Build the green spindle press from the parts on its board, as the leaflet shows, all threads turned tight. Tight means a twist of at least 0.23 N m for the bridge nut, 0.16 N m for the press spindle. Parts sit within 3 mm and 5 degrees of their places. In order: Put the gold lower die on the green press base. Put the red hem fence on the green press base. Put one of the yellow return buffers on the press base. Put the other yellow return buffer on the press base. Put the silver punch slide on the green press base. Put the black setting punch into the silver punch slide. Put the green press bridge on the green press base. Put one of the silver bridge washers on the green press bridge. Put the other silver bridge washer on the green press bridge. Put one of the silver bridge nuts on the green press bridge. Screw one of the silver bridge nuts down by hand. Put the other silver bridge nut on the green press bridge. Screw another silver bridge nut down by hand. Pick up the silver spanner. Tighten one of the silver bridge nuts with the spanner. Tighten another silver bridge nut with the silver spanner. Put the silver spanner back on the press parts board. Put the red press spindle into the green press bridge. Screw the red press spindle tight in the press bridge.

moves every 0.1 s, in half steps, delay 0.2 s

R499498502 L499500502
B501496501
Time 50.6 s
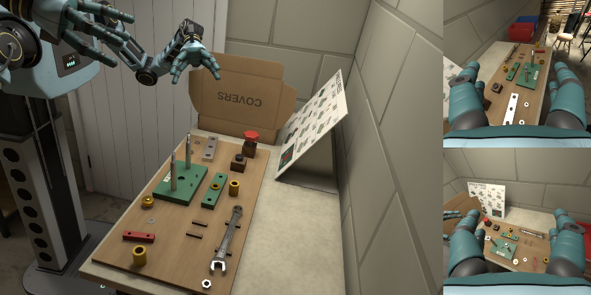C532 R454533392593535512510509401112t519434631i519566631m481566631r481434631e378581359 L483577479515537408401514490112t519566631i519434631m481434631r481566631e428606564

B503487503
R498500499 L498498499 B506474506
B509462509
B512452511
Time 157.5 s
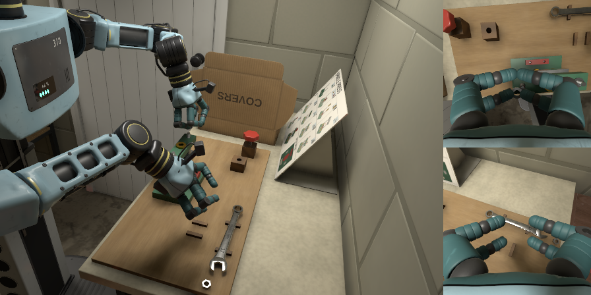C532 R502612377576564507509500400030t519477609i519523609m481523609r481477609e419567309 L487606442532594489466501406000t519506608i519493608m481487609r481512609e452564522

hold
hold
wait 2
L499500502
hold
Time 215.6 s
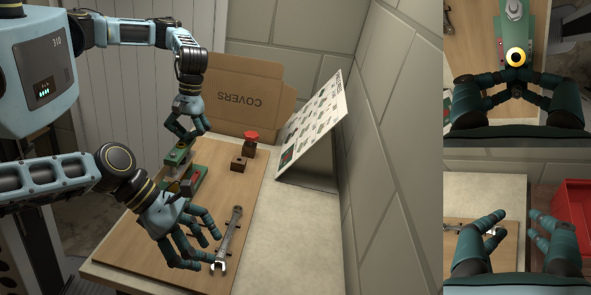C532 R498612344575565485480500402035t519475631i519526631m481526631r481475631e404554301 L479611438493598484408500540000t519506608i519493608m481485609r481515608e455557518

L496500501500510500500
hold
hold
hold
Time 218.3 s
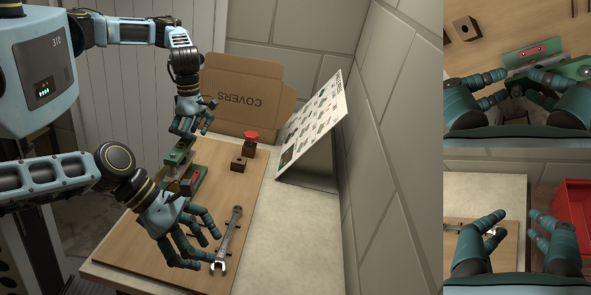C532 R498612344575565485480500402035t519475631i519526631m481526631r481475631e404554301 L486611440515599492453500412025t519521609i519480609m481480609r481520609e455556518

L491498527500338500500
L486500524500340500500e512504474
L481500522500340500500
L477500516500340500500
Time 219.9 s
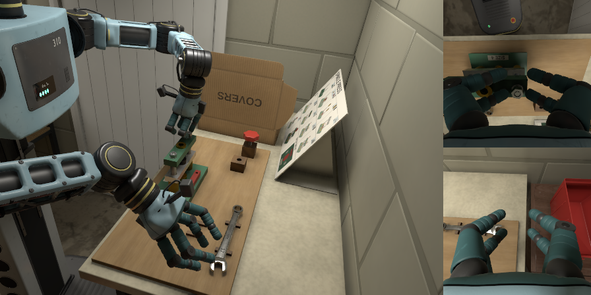C532 R498612344575565485480500402035t519475631i519526631m481526631r481475631e404554301 L476611444484599504522500597025t519521609i519480609m481480609r481520609e457560513

hold
hold
L498498501500502500500t500495500i500505500m500505500r500495500
L498498501500504500500
Lt500495500i500505500m500505500r500495500
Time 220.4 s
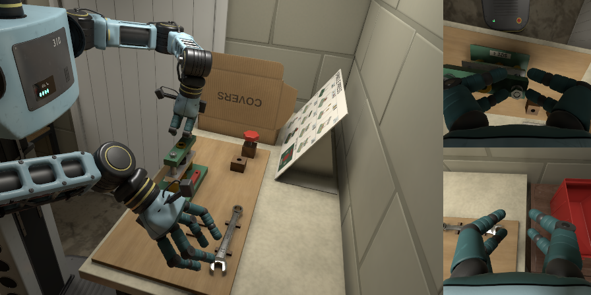C532 R498612344575565485480500402035t519475631i519526631m481526631r481475631e404554301 L476611443483599502510500599025t519521609i519480609m481480609r481520609e457560514

L499500504500512500500t500495500i500505500m500505500r500495500
L501500510500552500500t500495500i500505500m500505500r500499500
L505500517500598500500t500500499i500501499m500501499r500498498
L510500522500634500500t500500498i500502497m500503497r500496497
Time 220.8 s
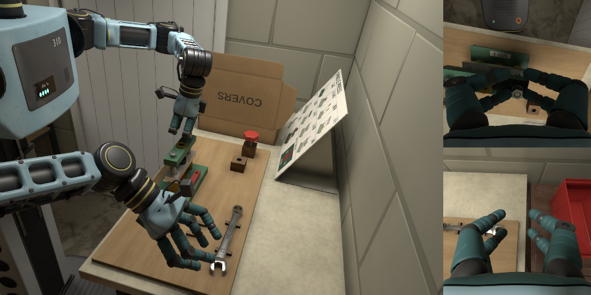C532 R498612344575565485480500402035t519475631i519526631m481526631r481475631e404554301 L476611443483599502513500599014t519515609i519485609m481485609r481516609e457560514

L514500523500652500500t500499497i500504496m500505495r500493495
L517500518500658500500t500498498m500506496
L522498513500660500500e504484493
L523498509501662498500e502478499
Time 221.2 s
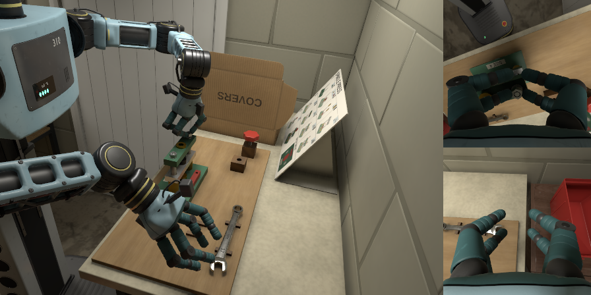C532 R498612344575565485480500402035t519475631i519526631m481526631r481475631e404554301 L478611446487599511566500575008t519513607i519488607m481485609r481515609e458559512

L526498504501662498500
L524498498501662498500
L523498492502662499500
L519498487500662500500
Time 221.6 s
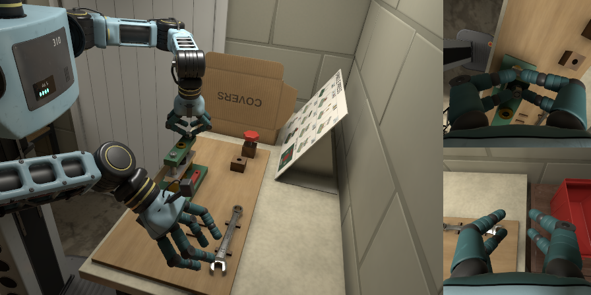C532 R498612344575565485480500402035t519475631i519526631m481526631r481475631e404554301 L482612448500599517600500499004t519511606i519491605m481485608r481514608e458556512

L516498483500662500500
L511498479499662498500
L506498476499660498500
L500498475499660498500
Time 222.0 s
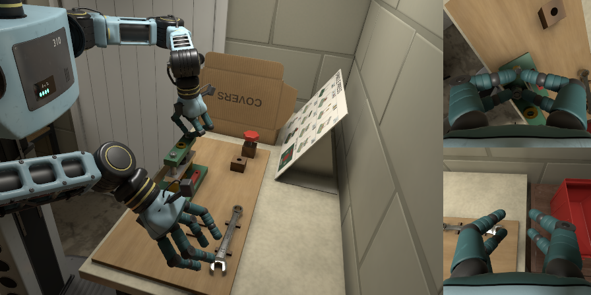C532 R498612344575565485480500402035t519475631i519526631m481526631r481475631e404554301 L486612446513599511563500423004t519511606i519491605m481485608r481514608e458555514

L495498474499660498500
L490498476499662498500e490494519
L484498477499662498500
L479498483500662500500
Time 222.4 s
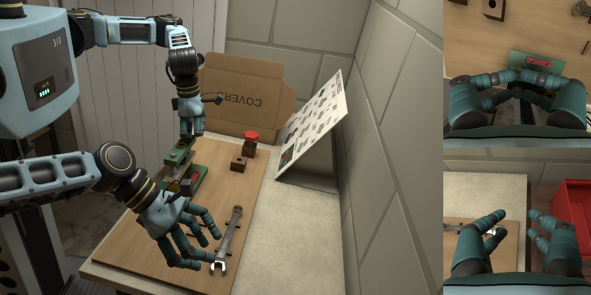C532 R498612344575565485480500402035t519475631i519526631m481526631r481475631e404554301 L487612442517599497483500402004t519511606i519491605m481485608r481514608e456555517

L476500486500662500500
L473500492500662500500
L472498497498662501500
L472498503498662501500
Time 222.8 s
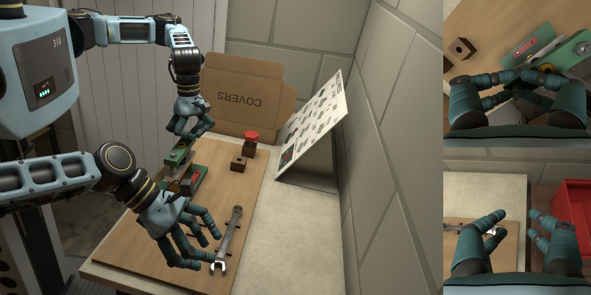C532 R498612344575565485480500402035t519475631i519526631m481526631r481475631e404555301 L484612438509599486414500450004t519511606i519491605m481485608r481514608e455555519

L473498507498654501500
L481500507498614501500
hold
L495498503500528500500
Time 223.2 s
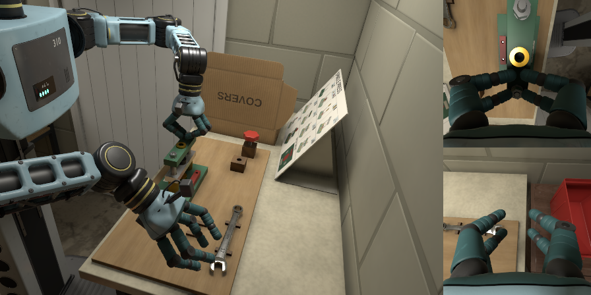C532 R498612344575565485480500402035t519475631i519526631m481526631r481475631e404555301 L480612438494598484406500533004t519511606i519491605m481485608r481514608e455556518

hold
hold
hold
hold
